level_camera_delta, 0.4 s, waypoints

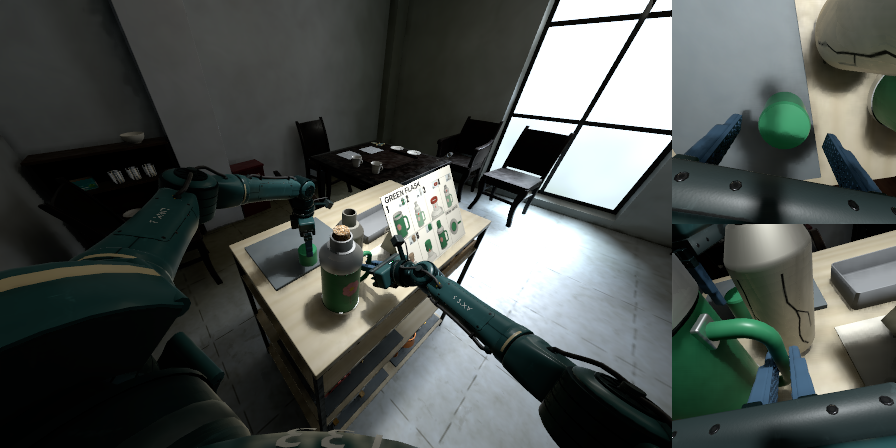R 94 499 488, -56 49 67, 77 1 64, 14. L -99 495 589, 0 100 1, 25 1 -97, 96. Base. Head 33 35. Camera 1446, 0 58 82, 100 0 0

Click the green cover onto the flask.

R500500500500500500487 L500534499500500500486 B500500500
